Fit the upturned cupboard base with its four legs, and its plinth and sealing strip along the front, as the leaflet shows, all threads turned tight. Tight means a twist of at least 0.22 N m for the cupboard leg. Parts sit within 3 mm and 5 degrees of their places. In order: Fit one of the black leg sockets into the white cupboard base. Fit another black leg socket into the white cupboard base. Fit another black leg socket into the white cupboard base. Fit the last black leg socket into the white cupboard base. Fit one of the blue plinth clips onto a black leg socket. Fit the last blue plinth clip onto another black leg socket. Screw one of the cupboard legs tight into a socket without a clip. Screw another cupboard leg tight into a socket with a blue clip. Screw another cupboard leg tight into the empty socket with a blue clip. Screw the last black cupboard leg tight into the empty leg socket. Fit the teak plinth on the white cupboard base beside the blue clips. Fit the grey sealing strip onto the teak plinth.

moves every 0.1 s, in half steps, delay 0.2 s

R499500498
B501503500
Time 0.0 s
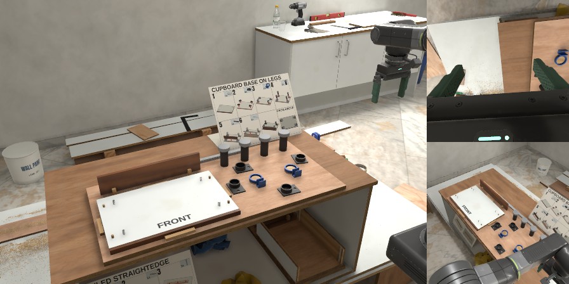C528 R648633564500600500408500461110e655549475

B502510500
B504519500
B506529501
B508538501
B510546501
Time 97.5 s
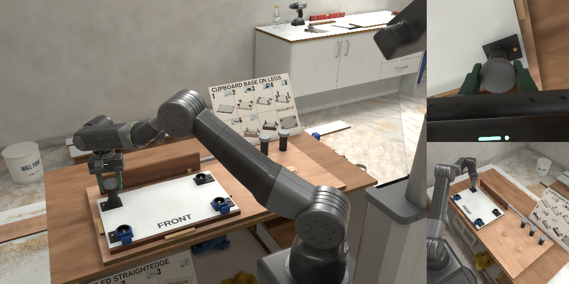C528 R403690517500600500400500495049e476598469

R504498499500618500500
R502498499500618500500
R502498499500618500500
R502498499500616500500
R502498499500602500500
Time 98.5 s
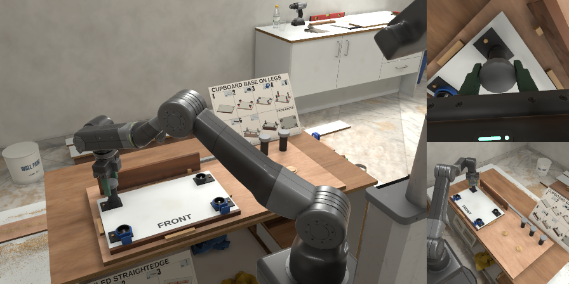C528 R404690517500600500520500598049e476598469

R502498499500500500510
R502498499500500500508
hold
hold
R504498499500494500500
R504496499500468500500
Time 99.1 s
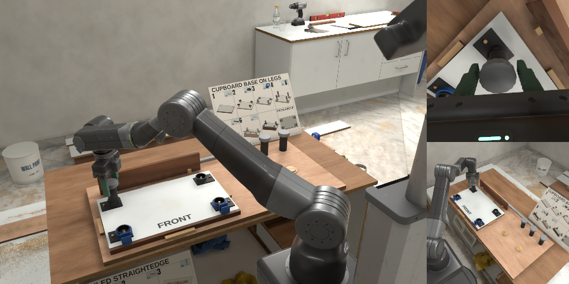C528 R403690517500600500521500598057e476598469

R502496499500438500500
R502498499500412500500
R504500499500396500500
R504498499500390500500
R502496499500388500500
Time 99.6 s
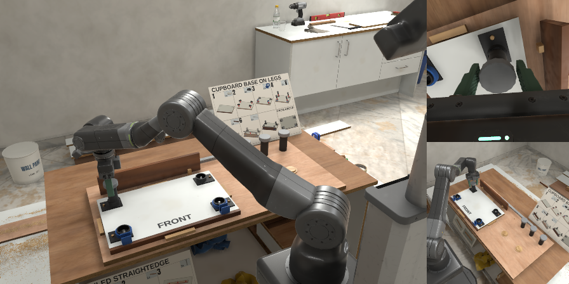C528 R403690517500600500469500595057e476598469

R502498499498388501500
R504498499498388501500
R504498499500388500500
R502496499501390502500
R502498499500402500500
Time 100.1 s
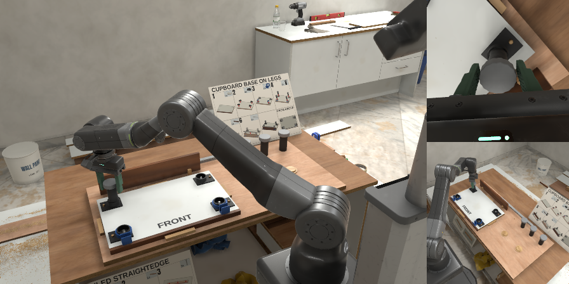C528 R404690517500600500402500521057e476598469

R504498499500422500482
R502498499500456500500
R502498499500484500500
hold
hold
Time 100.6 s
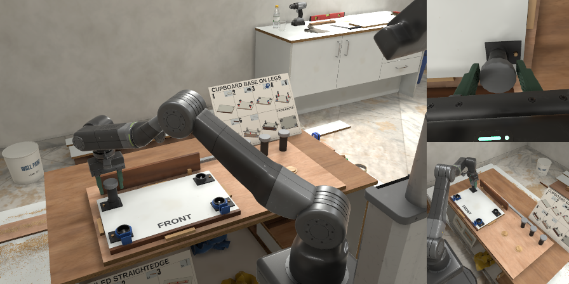C528 R403690517500600500411500455050e476598469

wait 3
R504498499500532500500
R504498499500566500500
R504498499500590500500
R504498499500604500500
R504498499500610500500
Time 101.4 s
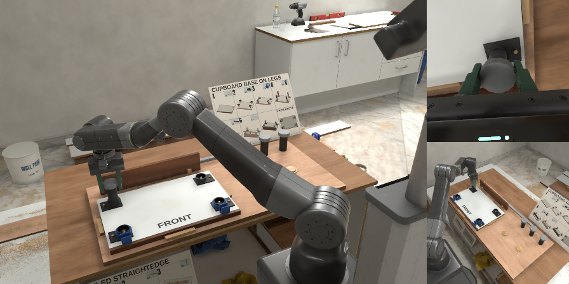C528 R403690517500600500403500477048e476598469

R504498499500608500500
R504498499500590500500
R502498499500566500500
R502498499500546500500
R502498499500534500500
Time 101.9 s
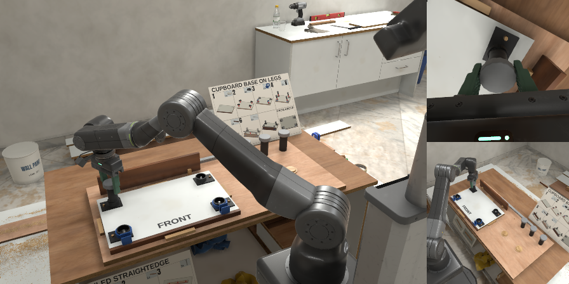C528 R403690517500600500424500565048e476598469

R502498499500530500500
R502498499500528500500
R502498499500528500500
R502498499500528500500
R502498499500528500500
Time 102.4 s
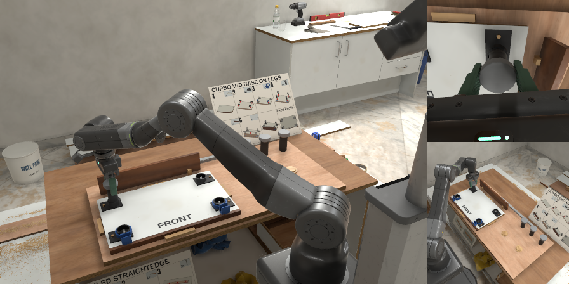C528 R404690517500600500451500587048e476598469

R502498499500530500500
R502498499500530500500
R504498499500532500500
R504498499500532500500
R502498499500496500500
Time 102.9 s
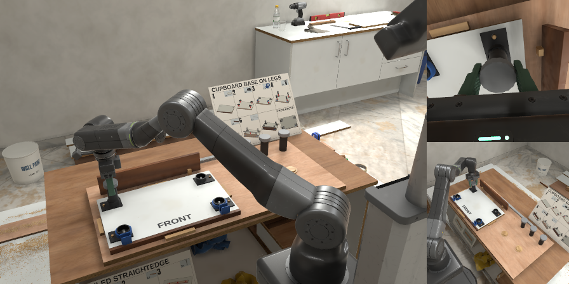C528 R403690517500600500473500596048e476598469

hold
hold
hold
hold
R504498499500494500518
hold
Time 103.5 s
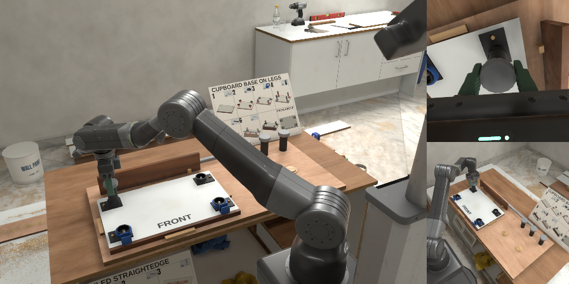C528 R403690517500600499478501598048e476598469

hold
hold
hold
hold
R502480499
R504462500
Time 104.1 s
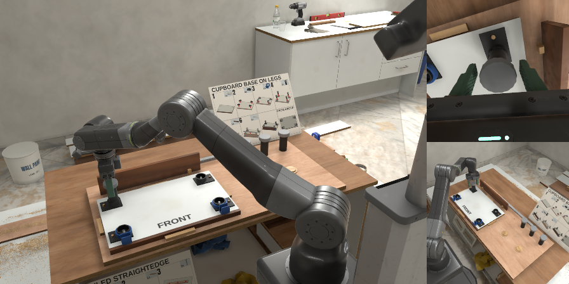C528 R404690517500600499476501597066e476598469

R514444507
R531438518501498502500
R561452538500492500500
R589472555500488500500
R603488564500480500500
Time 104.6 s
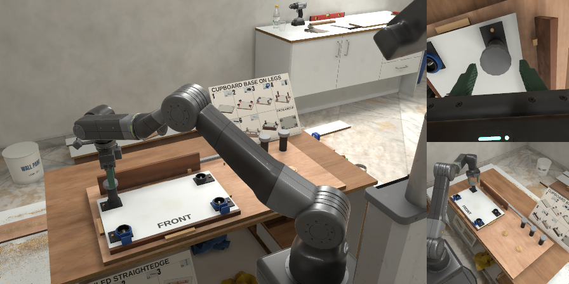C528 R406680519500600500475500597066e480593469

R605490563500470500500
R605494563500460500500
R606496565500454500500
R606498565500450500500
R606498565502448499500
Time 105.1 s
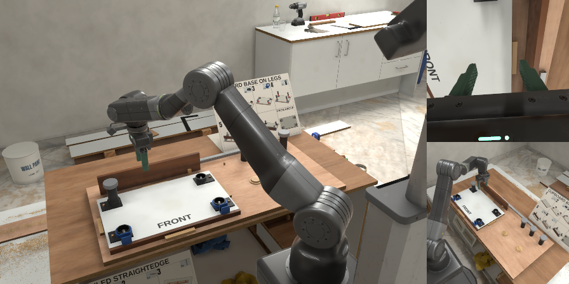C528 R432676536500600499453500588066e494581477

R606498565502446499500
R606498565500446500500
R604498566499446498500
R604498566502444499500
R605498563502444499500
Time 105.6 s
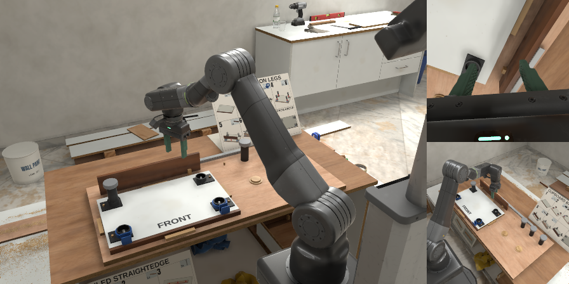C528 R460676554500600499417500556066e508576486

R605498563500446500500
R604498566500446500500
R604500566502446499500
R605500563502446499500
R603502564500448500500
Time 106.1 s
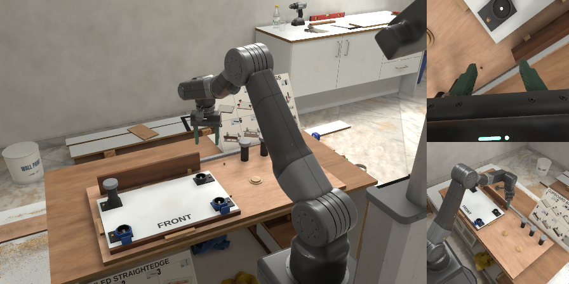C528 R485676570500600499401500514066e520576495

R597506560499452498500
R589512555501458497500
R574514545502468499500
R557518535500478500500
R535520523500486500500
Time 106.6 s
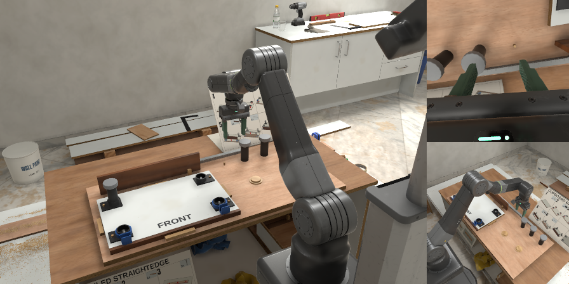C528 R515678589500600500407500463066e531580506

R519522510502492499500
R507514501
hold
hold
hold
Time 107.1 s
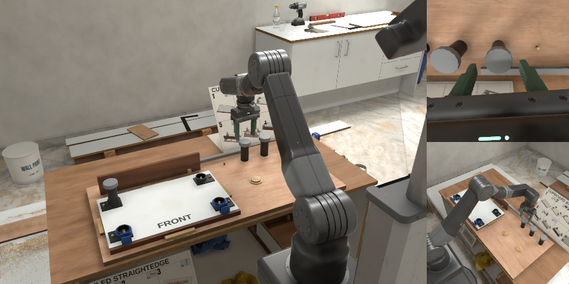C528 R524683595500600500412500452066e535584511

hold
hold
R499498496
R497498497
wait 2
R501498497
R501500497
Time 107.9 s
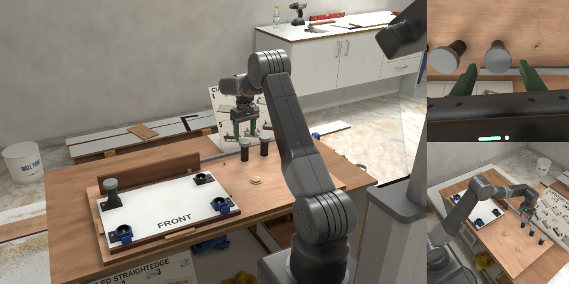C528 R523683595500600500412501452066e534584511

R501514497500504500500
R501530497500506500500
R499542498500504500500
R499546498500502500500
R501540497
R501530497
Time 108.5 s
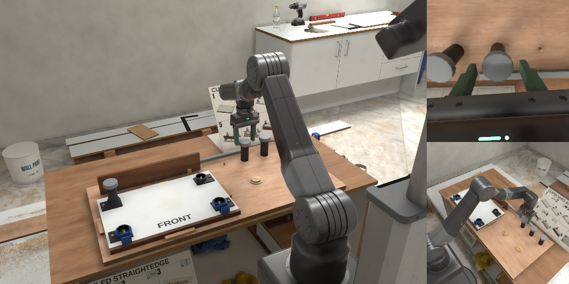C528 R523690594501600500411500455066e534587513

R501514497
R499504498
hold
R500498500500500500473
hold
R501498497
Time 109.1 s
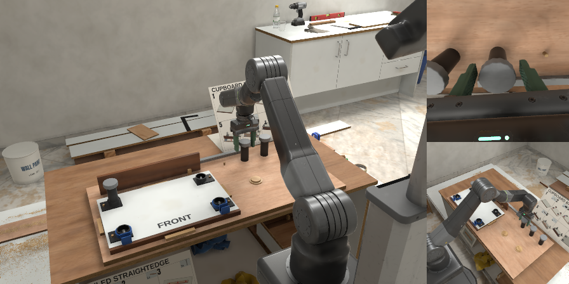C528 R523696594501600500411500455066e533590515

hold
hold
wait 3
R499480498
R498462494
R485448480500498500500
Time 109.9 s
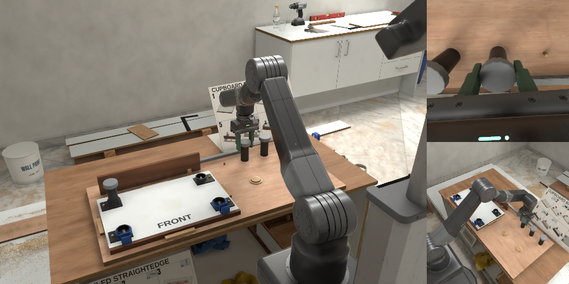C528 R523696594501600500411500455049e533590515

R468446463500494500500
R453454448500484500500
R444470436500474500500
R440482431500464500500
R439486430500456500500
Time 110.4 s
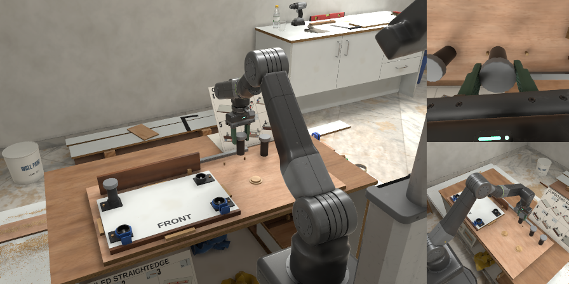C528 R517685588501600500413501450049e532581507

R439490430500444500500
R439494430498434501500
R439496430498426501500
R439498430500420500500
R439498430500418500500
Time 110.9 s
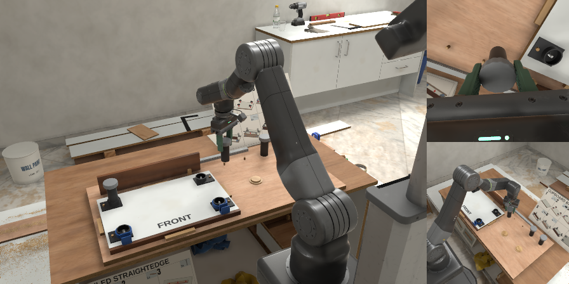C528 R501682569501600500445501416049e525573495

R439498430500418500500
R441498429498416501500
R439498430499416503500
R439498430501416502500
R439498430500416500500
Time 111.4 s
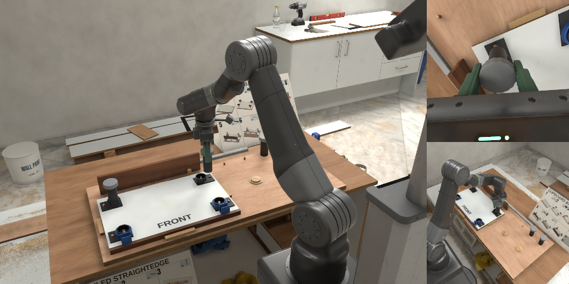C528 R484681550501600500519500402049e519568483

R441498429500416500500
R442498431500416500500
R442498431498416501500
R439498430498416501500
R439498430501418502500
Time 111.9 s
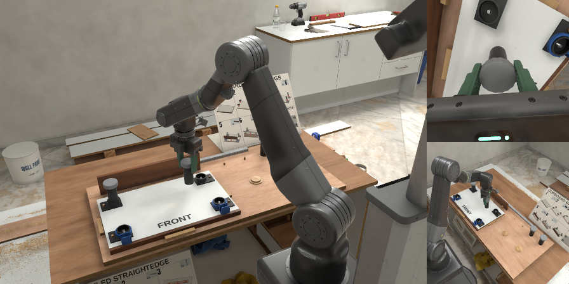C528 R467681531500600501583500445049e513566473

R440498431501418502500
R442498431498416501500
R442498431498416501500
R442498431500418500500
R441498429500420500500
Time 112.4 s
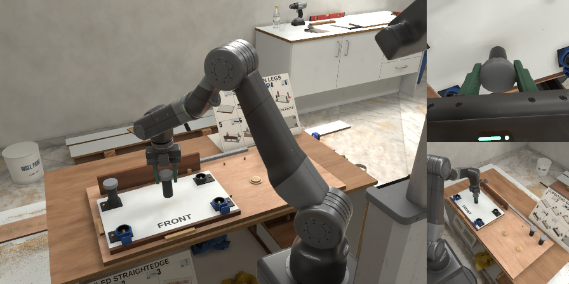C528 R451681513500600500598500520049e506566464

R439498430499428503500
R442498431499438503500
R442498431500448500500
R443500433500458500500
R447502437498470501500
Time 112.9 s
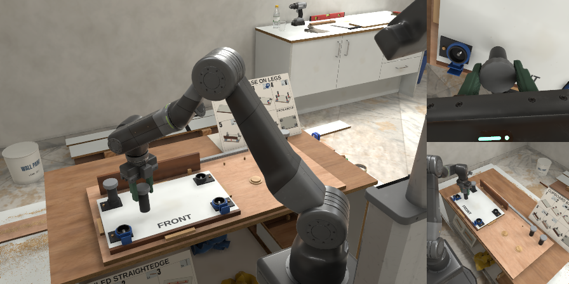C528 R434681494500600500562500578049e499569455

R457504446498478501500
R471508464501488502500
R486510482501496502500
R497508493
hold
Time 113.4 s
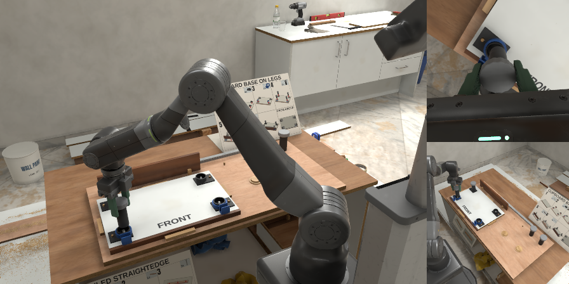C528 R421683479500600500539500592049e492573448

hold
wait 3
R504498500
hold
hold
R503498501
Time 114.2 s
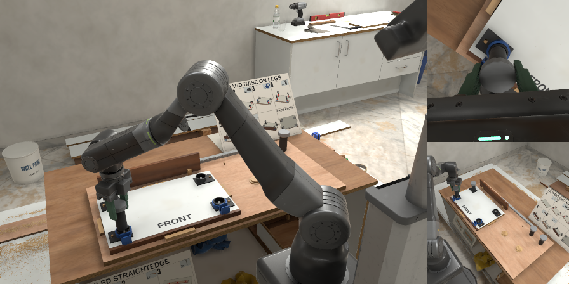C528 R420684478500600500539500592049e491573448

hold
hold
R504502499
R506506500
R504508500
R502506499
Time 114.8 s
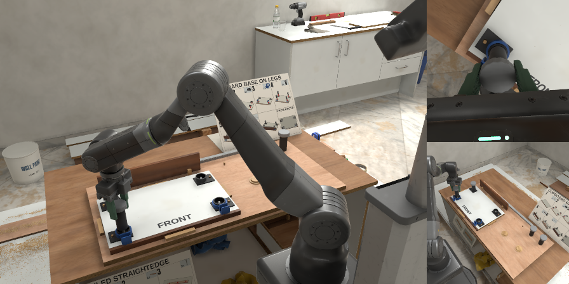C528 R420685478500600500539500592049e491573448

R502506499
R502506499
R502508499
R502508499
R502506499
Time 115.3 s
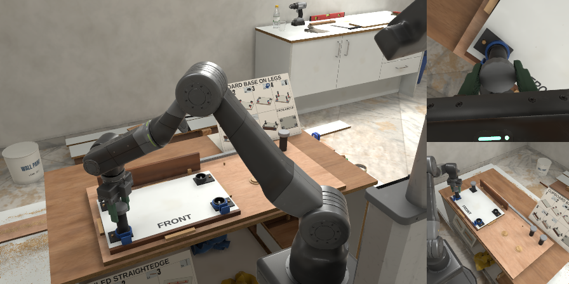C528 R421687478500600500539500592049e490574448

R504506499
hold
hold
hold
R503500501500532500500
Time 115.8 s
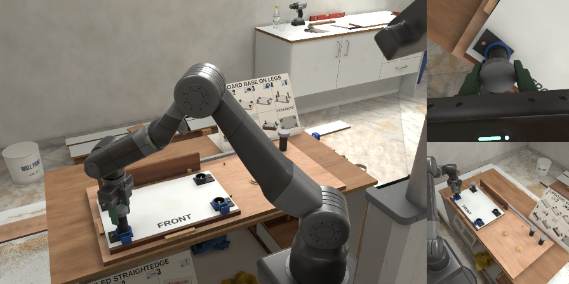C528 R421689478500600500539500592049e489575448

R503500501500568500500
R503500501500594500500
R503500501500610500500
R503500501500618500500
R503500501500618500500
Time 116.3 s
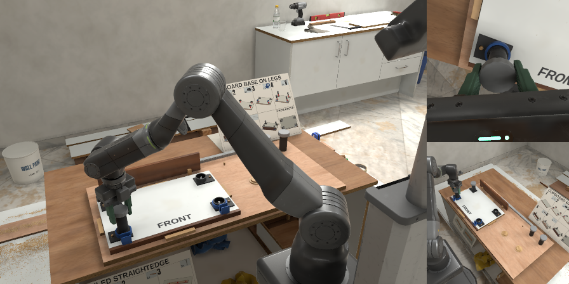C528 R420689478500600500574500567049e489575448

R503500501500618500500
R503500501500618500500
R504500500500618500500
R504500500500618500500
R504500500500620500500
